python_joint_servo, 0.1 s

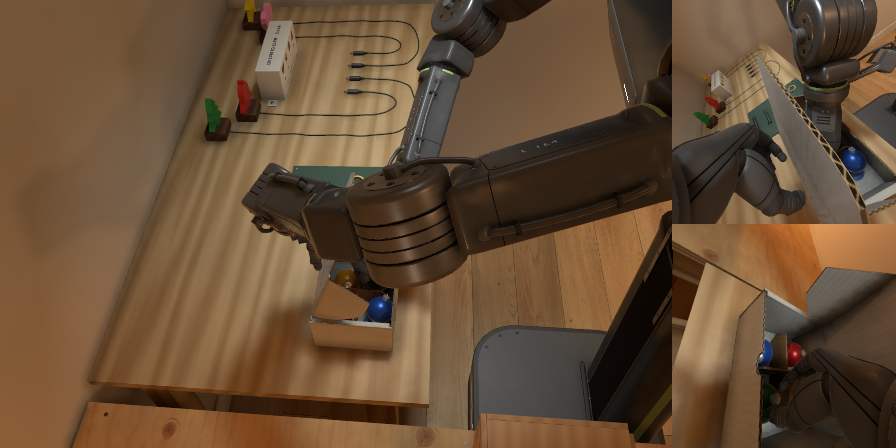R joints 47 12 -98 77 23 -50 37, 441 33 61, 3 -27 -96, 66 73 -18, 12, tips 13 22 105, 12 57 105, 5 37 62, -8 34 55, -18 33 50. L joints 84 22 -122 71 121 -43 -51, 517 88 187, -12 25 -96, -6 96 26, 25, tips 12 -13 104, 12 -66 105, 5 -37 62, -8 -34 56, -18 -33 50. Torso joints 933. Base. Camera 344 646 983, 15 -61 -78, -99 -12 -10
right.servo_j([0.828, 0.212, -1.709, 1.336, 0.401, -0.875, 0.653])
right.gripper.move(0.012)
right.move_thumb(0.013, 0.022, 0.105)
right.move_index(0.012, 0.057, 0.105)
right.move_middle(0.005, 0.037, 0.062)
right.move_ring(-0.008, 0.034, 0.055)
right.move_little(-0.018, 0.033, 0.050)
left.servo_j([1.461, 0.378, -2.135, 1.235, 2.119, -0.755, -0.897])
left.gripper.move(0.025)
left.move_thumb(0.012, -0.013, 0.104)
left.move_index(0.012, -0.066, 0.105)
left.move_middle(0.005, -0.037, 0.062)
left.move_ring(-0.008, -0.034, 0.056)
left.move_little(-0.018, -0.033, 0.050)
torso.move(0.933)
base.move(0.000, 0.000, 0.000)

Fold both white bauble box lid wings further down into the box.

right.servo_j([0.866, 0.173, -1.726, 1.288, 0.546, -0.912, 0.541])
left.move_middle(0.005, -0.037, 0.063)
left.move_little(-0.018, -0.033, 0.049)
